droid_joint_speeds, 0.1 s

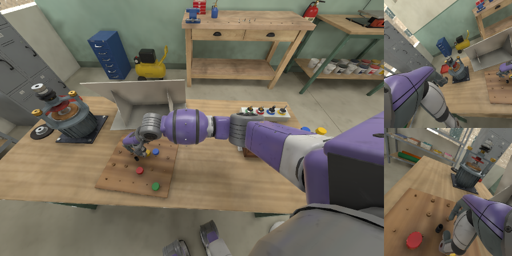R joints 72 19 -74 91 43 -53 28, 470 89 50, -12 12 -99, 73 69 -1, 16, tips 17 25 106, 17 69 108, 7 44 74, -10 41 66. L joints 81 116 -30 128 106 -69 23, 339 383 429, 0 0 -100, -100 0 0, 96, tips 15 12 123, 21 -106 124, 4 -106 125, -12 -107 122. Torso joints 450. Base. Head -24 53. Camera 146 -30 567, 55 -25 -80, -41 -91 0

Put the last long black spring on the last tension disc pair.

[-0.01, -0.05, -0.01, -0.08, -0.02, 0.03, -0.01, 0.84, 0.000, 0.000, 0.000, 0.000, 0.000, 0.000, 0.000, 0.000, 0.000, 0.000, 0.000, 0.000, 0.01, 0.00, -0.02, -0.01, 0.00, 0.01, -0.02, 0.00, 0.000, 0.000, 0.000, 0.000, 0.000, 0.000, 0.000, 0.000, 0.000, 0.000, 0.000, 0.000, 0.000, 0.000, 0.000, 0.00, 0.00, 0.00]
